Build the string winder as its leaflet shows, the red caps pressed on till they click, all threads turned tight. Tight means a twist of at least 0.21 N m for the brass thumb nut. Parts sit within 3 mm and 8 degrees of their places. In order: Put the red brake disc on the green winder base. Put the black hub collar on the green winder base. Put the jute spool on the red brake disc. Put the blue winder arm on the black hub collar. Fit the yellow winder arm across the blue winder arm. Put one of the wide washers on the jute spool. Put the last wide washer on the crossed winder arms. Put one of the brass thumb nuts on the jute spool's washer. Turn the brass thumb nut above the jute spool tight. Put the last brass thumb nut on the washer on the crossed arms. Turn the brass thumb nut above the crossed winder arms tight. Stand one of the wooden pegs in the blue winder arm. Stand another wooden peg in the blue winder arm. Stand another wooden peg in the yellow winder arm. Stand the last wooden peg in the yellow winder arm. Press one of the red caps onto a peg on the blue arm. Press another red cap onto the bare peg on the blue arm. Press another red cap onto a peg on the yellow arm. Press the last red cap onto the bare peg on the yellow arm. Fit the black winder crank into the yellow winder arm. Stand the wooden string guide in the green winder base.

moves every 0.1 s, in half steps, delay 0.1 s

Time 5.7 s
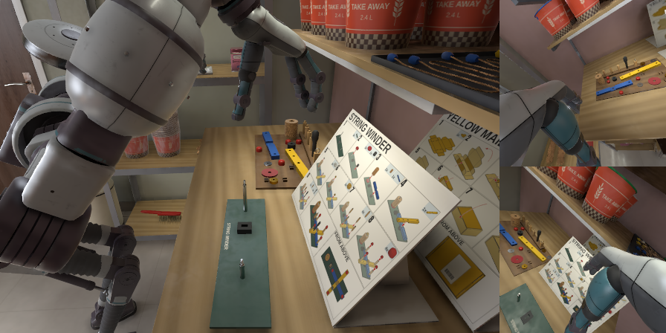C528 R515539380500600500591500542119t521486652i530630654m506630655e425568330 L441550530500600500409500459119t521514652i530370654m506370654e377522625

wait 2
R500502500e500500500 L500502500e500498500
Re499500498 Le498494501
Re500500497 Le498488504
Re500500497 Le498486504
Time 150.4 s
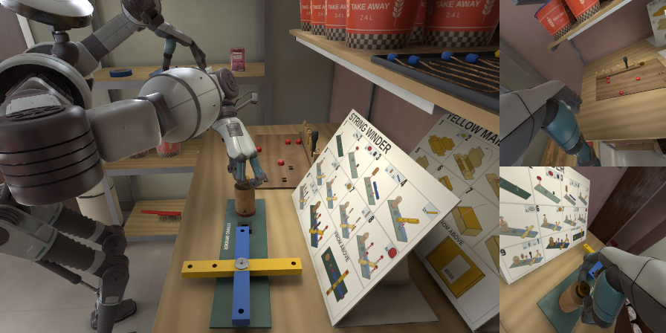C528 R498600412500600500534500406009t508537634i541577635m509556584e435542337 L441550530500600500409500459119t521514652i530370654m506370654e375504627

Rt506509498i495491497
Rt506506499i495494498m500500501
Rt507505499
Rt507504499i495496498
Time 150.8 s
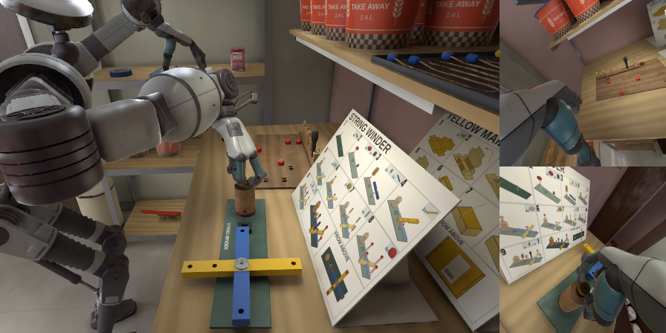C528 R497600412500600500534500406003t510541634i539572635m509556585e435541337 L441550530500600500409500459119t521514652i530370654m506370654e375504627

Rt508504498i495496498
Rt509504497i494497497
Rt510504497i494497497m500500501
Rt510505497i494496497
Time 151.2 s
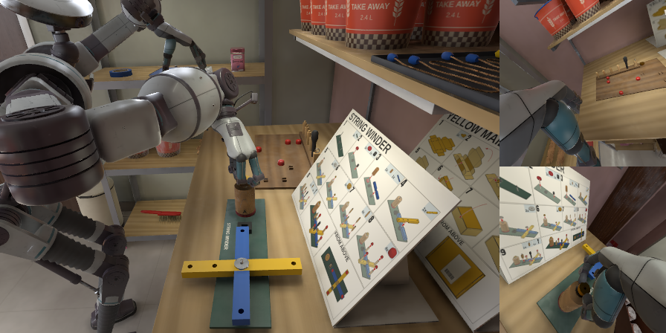C528 R497600412500600500534500406007t515538634i534575635m509556586e435542337 L441550530500600500409500459119t521514652i530370654m506370654e375504627

Rt509505498i495496498
Rt507506497i496495498
Rt503499499i497501500
Rt502498499i499504500
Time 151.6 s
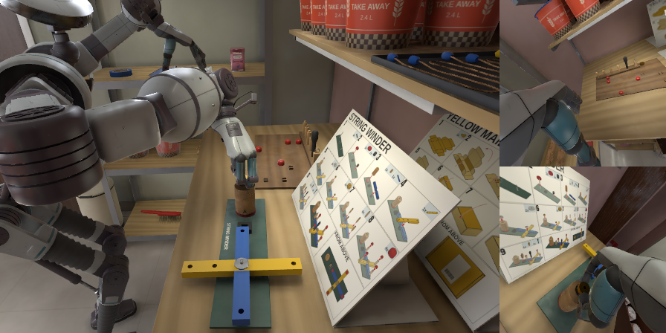C528 R497600412500600500534500406010t522536634i527577635m509556586e435542337 L441550530500600500409500459119t521514652i530370654m506370654e375504627

Rt501497499i500505500
Rt498498500i503504500
Rt491500500i508500500
Rt486503500i513496500
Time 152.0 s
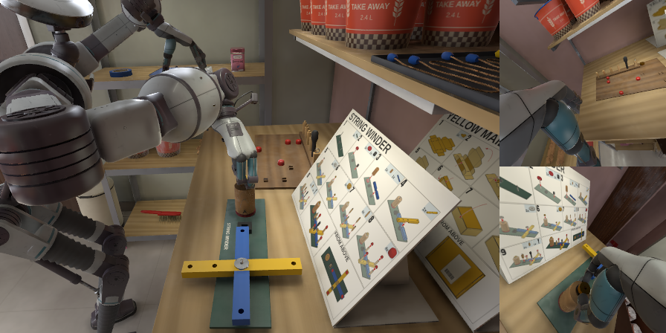C528 R498600412500600500534500406016t522533633i528582635m509556586e435542337 L441550530500600500409500459119t521514652i530370654m506370654e375504627

Rt486505500i512494500
Rt492506500i507494500
Rt499507500i500493499
Rt505509499i496491498
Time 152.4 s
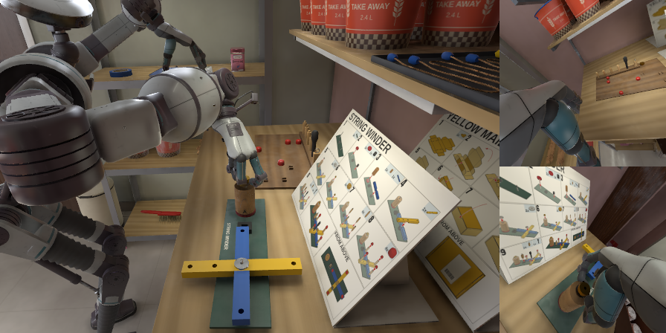C528 R498600412500600500534500406007t507538634i541576635m509556586e435542337 L441550530500600500409500459119t521514652i530370654m506370654e375504627

Rt507508498i495492497
Rt507505499i496495498
Ri496496498
Rt508503498i495497497
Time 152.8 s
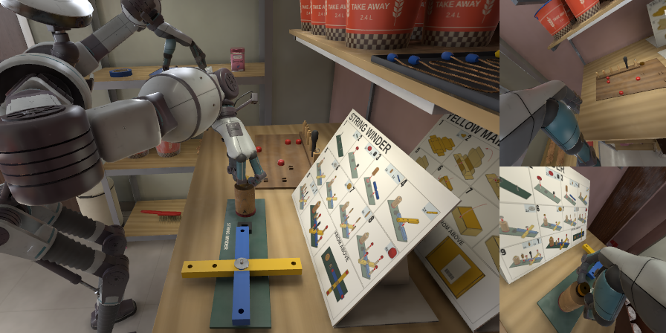C528 R497600412500600500534500406002t510541634i539572635m509556586e435542337 L441550530500600500409500459119t521514652i530370654m506370654e375504627

Rt509503497i495497497
Rt510503497i494497497
Rt510504497i494497497
Rt509505498i494496498
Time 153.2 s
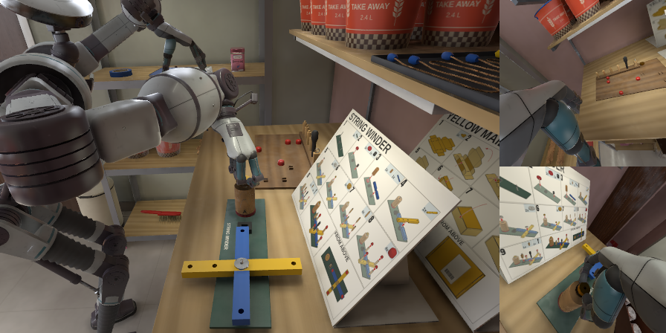C528 R497600412500600500534500406007t516537634i533575635m509556586e435542337 L441550530500600500409500459119t521514652i530370654m506370654e375504627

Rt508505498i495496498
Rt507506497
Rt503498499i498503500
Rt502497499i500506500
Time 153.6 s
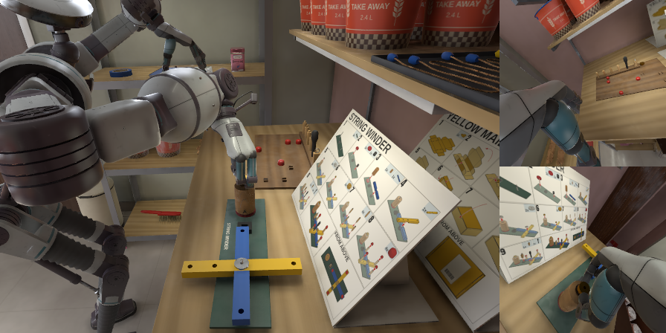C528 R497600412500600500534500406010t523536634i527577635m509556586e435542337 L441550530500600500409500459119t521514652i530370654m506370654e375504627

Rt499497499i502505500
Rt494499500i507502500
Rt487501500i511497500
Rt485504500i513494500
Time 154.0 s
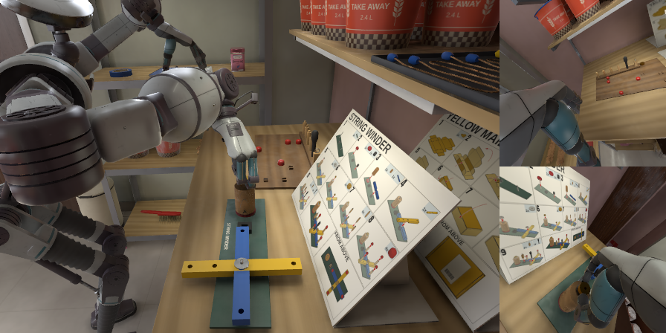C528 R498600412500600500534500406015t520533633i531582635m509556586e435542337 L441550530500600500409500459119t521514652i530370654m506370654e375504627

Rt489506500i508494500
Rt497507500i503493499
Rt503509499i497492498
Rt506509498i495491497
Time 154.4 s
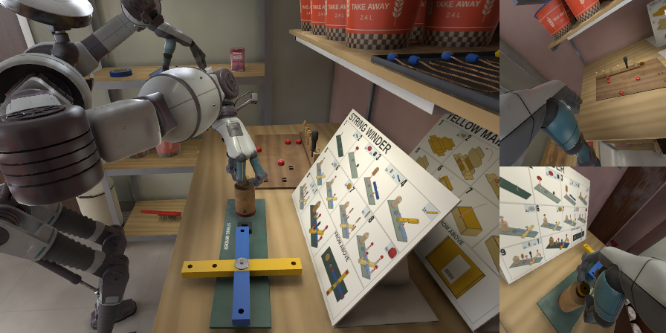C528 R498600412500600500534500406005t508539633i541574635m509556586e435542337 L441550530500600500409500459119t521514652i530370654m506370654e375504627

Rt507506499i496494498
Rt506504499i496496498
Rt507503499i495497498
Rt508503498i494497498
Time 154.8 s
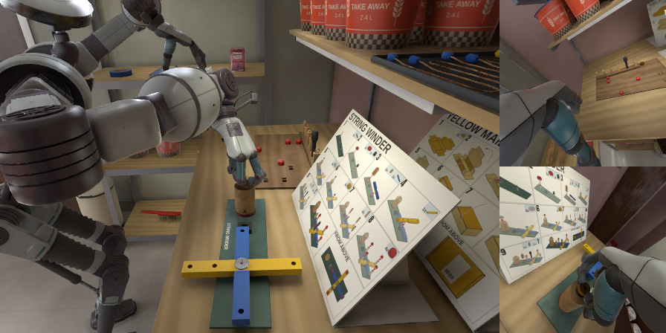C528 R497600412500600500534500406002t511541634i538572635m509556586e435542337 L441550530500600500409500459119t521514652i530370654m506370654e375504627

Rt509503498i494497498
Rt510504497i494497497
Rt510504497i495497497
Rt509505497i495496497
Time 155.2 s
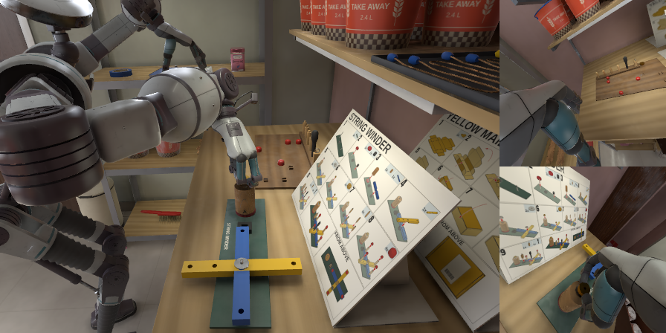C528 R497600412500600500534500406008t517537634i531575635m509556586e435542337 L441550530500600500409500459119t521514652i530370654m506370654e375504627

Rt508506497
Rt503498499i497502500
Rt502497499i500505500
Rt501497499i501505500
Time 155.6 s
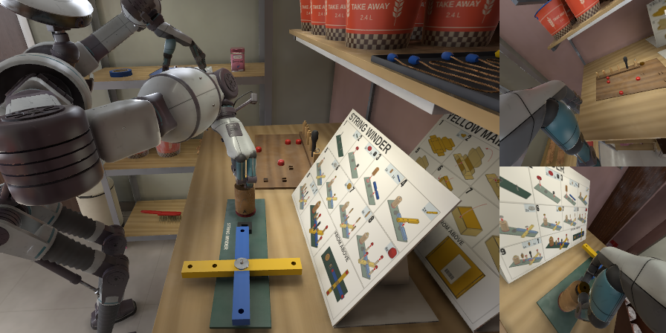C528 R497600412500600500534500406011t523535634i526578635m509556586e435542337 L441550530500600500409500459119t521514652i530370654m506370654e375504627

Rt496499500i504503500
Rt490501500i509499500
Rt485503500i513495500
Rt487505500i512494500
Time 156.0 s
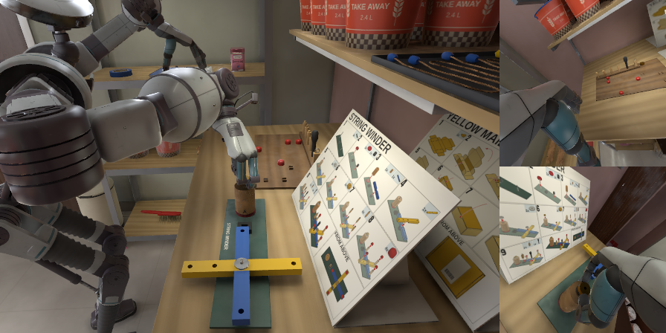C528 R498600412500600500534500406014t517534633i533581635m509556586e435541337 L441550530500600500409500459119t521514652i530370654m506370654e375504627

Rt493506500i505494500
Rt501508500i499493499
Rt506509499i495491498
Rt507506499
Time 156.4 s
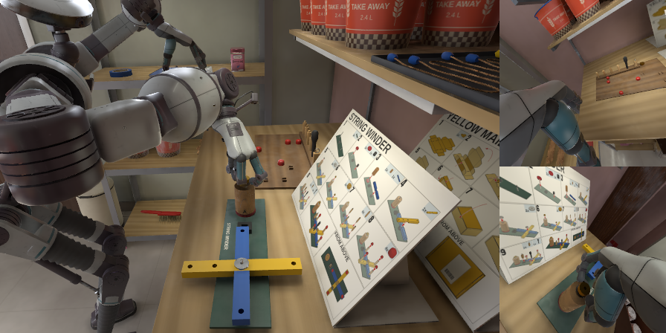C528 R498600412500600500534500406003t508541633i540573635m509556586e435542337 L441550530500600500409500459119t521514652i530370654m506370654e375504627

Rt506504499i496496498
Rt507503499
Rt507503498i495497497
Rt509503498i495497498
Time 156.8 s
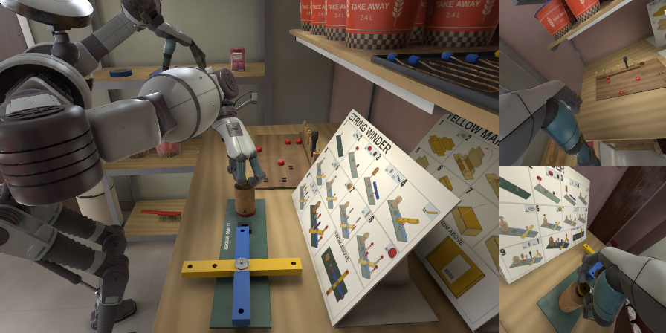C528 R497600412500600500534500406003t511540634i538572635m509556586e435542337 L441550530500600500409500459119t521514652i530370654m506370654e375504627

Rt510503498i494498498
Rt510504498i494497498
Rt510505497i494497497
Rt508506497
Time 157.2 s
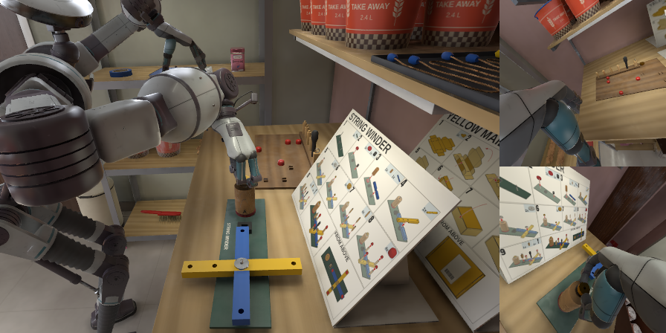C528 R497600412500600500534500406009t518537634i531576635m509556586e435542337 L441550530500600500409500459119t521514652i530370654m506370654e375504627

Rt504499499i496501500
Rt503498499i499503500
Rt502497499i500505500
Rt499498500i503504500
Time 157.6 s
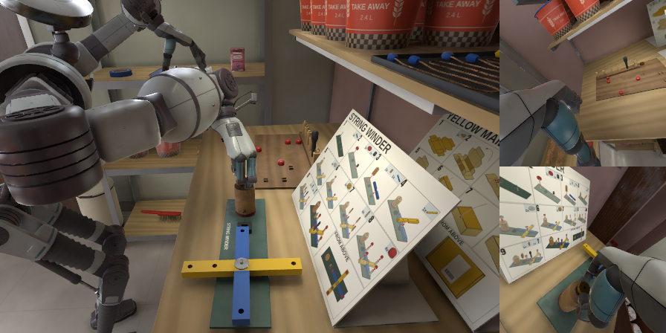C528 R497600412500600500534500406012t523534634i526579635m509556586e435542337 L441550530500600500409500459119t521514652i530370654m506370654e375504627

Rt492499500i507501500
Rt487502500i512497500
Rt485505500i512494500
Rt491506500i508494500
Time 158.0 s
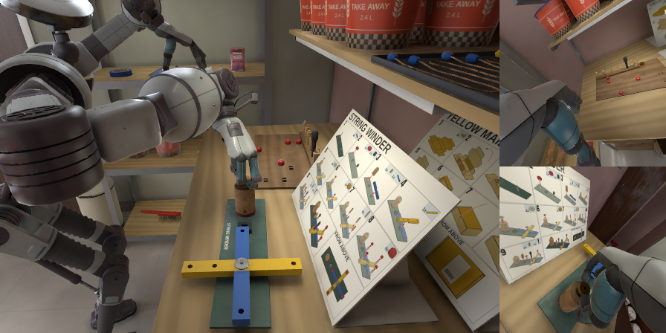C528 R498600412500600500534500406014t514534633i536580635m509556586e435542337 L441550530500600500409500459119t521514652i530370654m506370654e375504627

Rt498507499i501493499
Rt504508499i496492498
Rt506509498i495491497
Rt506505499i496495498
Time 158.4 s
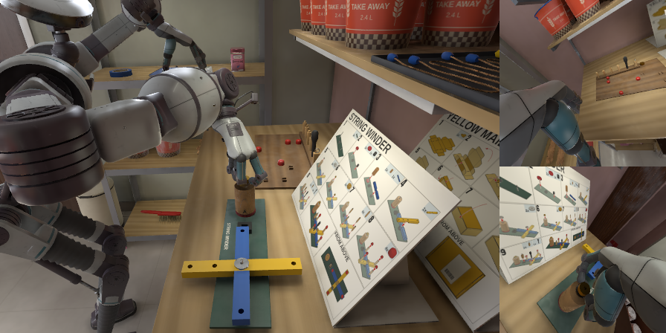C528 R497600412500600500534500406002t509541633i539572634m509556586e435542337 L441550530500600500409500459119t521514652i530370654m506370654e375504627

Rt507504499
Rt507503499i495497498
Rt508503498i495497498
Rt509503498i494498498
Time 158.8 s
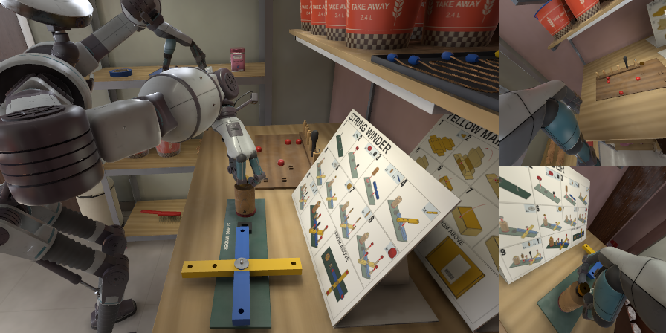C528 R497600412500600500534500406004t512540634i537573635m509556586e435542337 L441550530500600500409500459119t521514652i530370654m506370654e375504627

Rt510504497i494497497
Rt510504497i494497497
Rt509505497
Rt507506497i497495498
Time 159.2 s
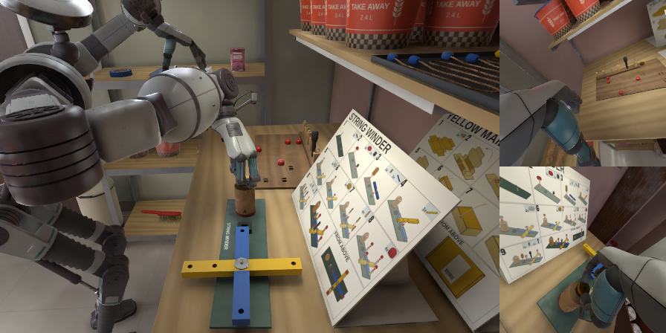C528 R497600412500600500534500406009t520537634i529577635m509556586e435542337 L441550530500600500409500459119t521514652i530370654m506370654e375504627

Rt503498500i498502500
Rt502497499i499505500
Rt500497499i501505500
Rt495499499i505503500
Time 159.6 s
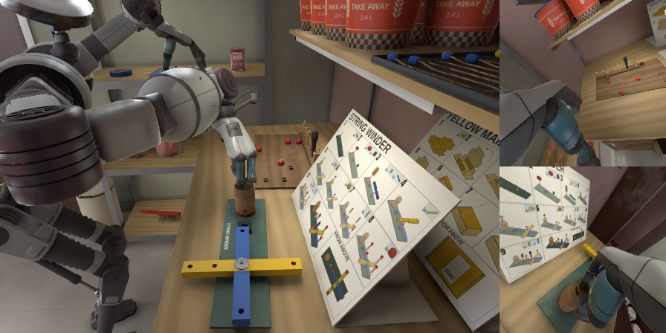C528 R497600412500600500534500406014t523534633i526580635m509556586e435542337 L441550530500600500409500459119t521514652i530370654m506370654e375504627

Rt489501500i511498500
Rt486504500i514495500
Rt488505500i510493500
Rt495506500i504493500
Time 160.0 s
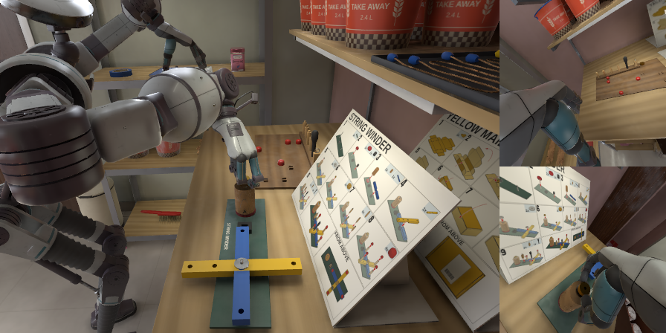C528 R498600412500600500534500406011t511535633i539579635m509556586e435541337 L441550530500600500409500459119t521514652i530370654m506370654e375504627

Rt502508499i498492498
Rt506509499i495491498
Rt507506499
Ri496496498
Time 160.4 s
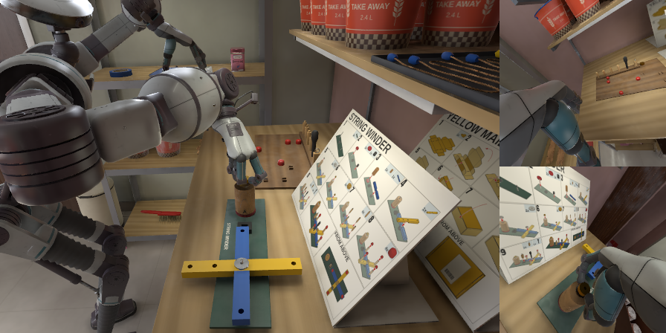C528 R497600412500600500534500406001t510541633i539571635m509556586e435541337 L441550530500600500409500459119t521514652i530370654m506370654e375504627

Rt507503499i496497498
Rt508503498i495498497
Rt509503498i494498497
Rt510503497i494498497
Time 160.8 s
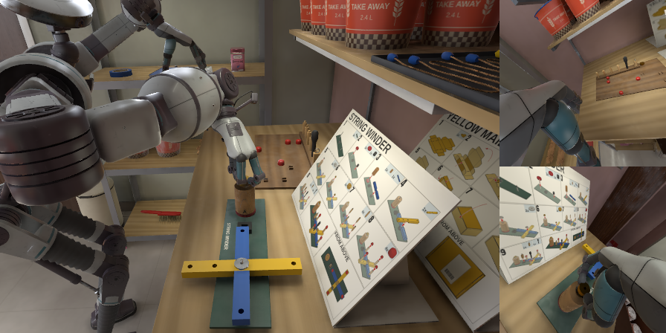C528 R497600412500600500534500406005t513539634i536573635m509556586e435542337 L441550530500600500409500459119t521514652i530370654m506370654e375504627

Rt510504498i494497498
Rt509505498i494496498
Rt508505498
Rt504499500i497501500
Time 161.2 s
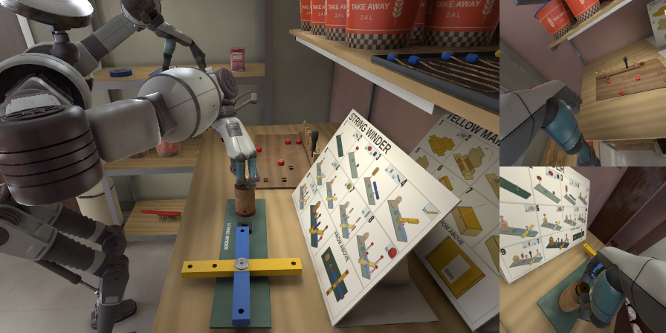C528 R497600412500600500534500406009t521536634i528577635m509556586e435542337 L441550530500600500409500459119t521514652i530370654m506370654e375504627

Rt502498499i499504500
Rt501497499i500505500
Rt498498499i504504500
Rt491500500i509500500
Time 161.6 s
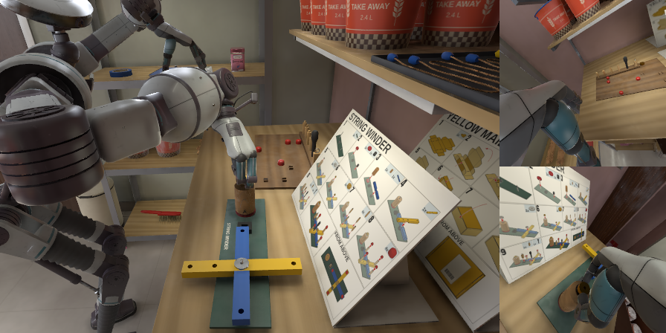C528 R498600412500600500534500406015t523533633i526581635m509556586e435542337 L441550530500600500409500459119t521514652i530370654m506370654e375504627

Rt486503500i513496500
Rt486505500i512494500
Rt492506500i506494500
Rt499507499i500493498
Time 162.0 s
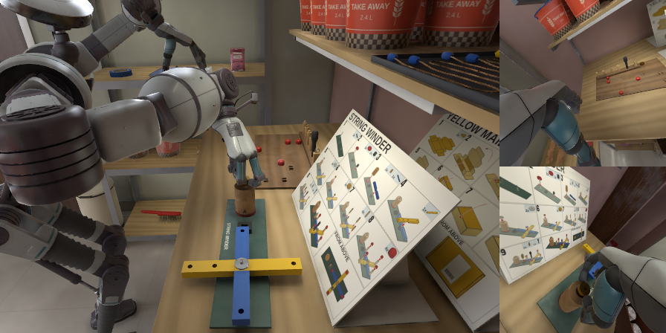C528 R498600412500600500534500406010t509536633i541577635m509556586e435541337 L441550530500600500409500459119t521514652i530370654m506370654e375504627

Rt505509499i496491498
Rt506508498i495492497
Rt506505499
Rt507504499i496497498
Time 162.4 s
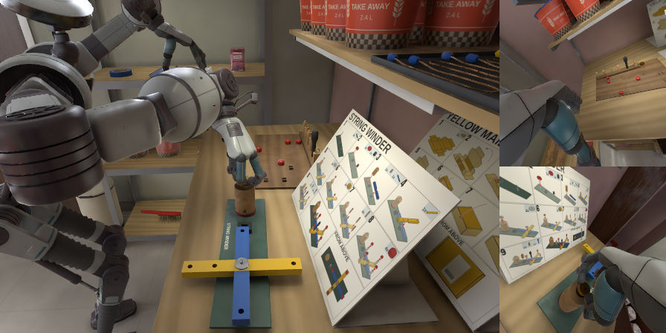C528 R497600412500600500534500406001t510542633i539571634m509556586e435542337 L441550530500600500409500459119t521514652i530370654m506370654e375504627

Rt508503498i496497498
Rt509503498i495498498
Rt510503498i494498498
Rt510504498i493497498
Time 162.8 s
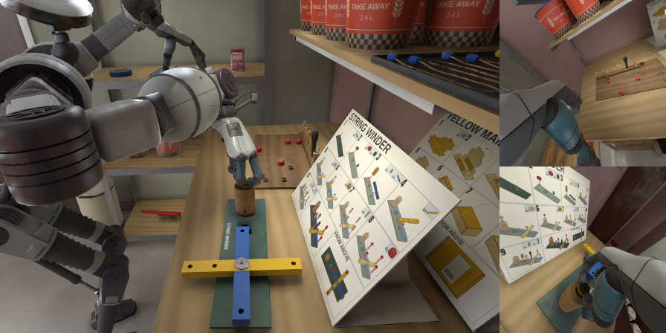C528 R497600412500600500534500406006t514539634i535574635m509556586e435542337 L441550530500600500409500459119t521514652i530370654m506370654e375504627

Rt510505497i494497497
Rt509505497i496496497
Rt507506497
Rt503498499i498503500
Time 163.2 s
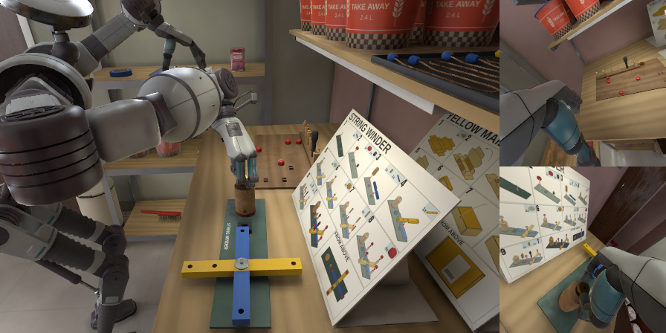C528 R497600412500600500534500406010t522536634i528577635m509556586e435542337 L441550530500600500409500459119t521514652i530370654m506370654e375504627

Rt501497499i499505500
Rt499497499i501505500
Rt494499500i506502500
Rt488501500i511498500
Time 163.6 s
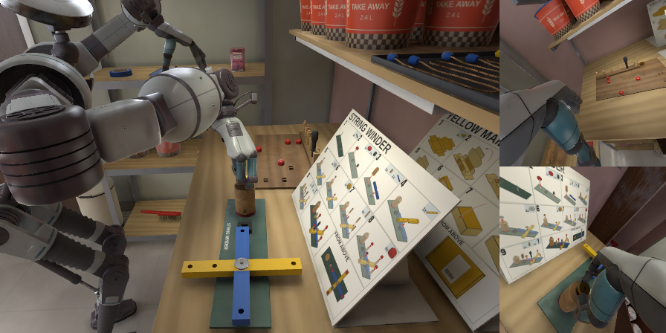C528 R498600412500600500534500406015t523533633i527582635m509556586e435542337 L441550530500600500409500459119t521514652i530370654m506370654e375504627

Rt485504500i513494500
Rt489506500i509494500
Rt497507500i503493500
Rt503509499i497492498
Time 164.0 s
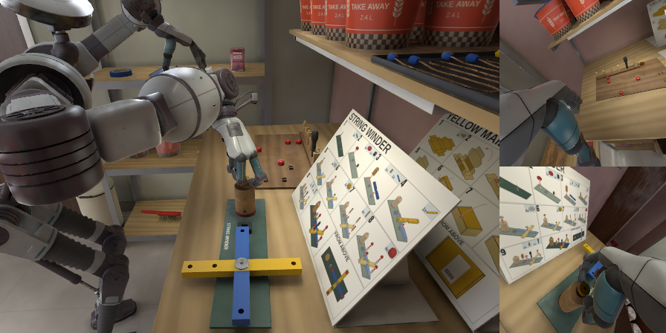C528 R498600412500600500534500406008t507537633i541576635m509556586e435542337 L441550530500600500409500459119t521514652i530370654m506370654e375504627

Rt506509499i495491498
Rt507505499i496494498
Ri496496498
Rt507503499i496497498
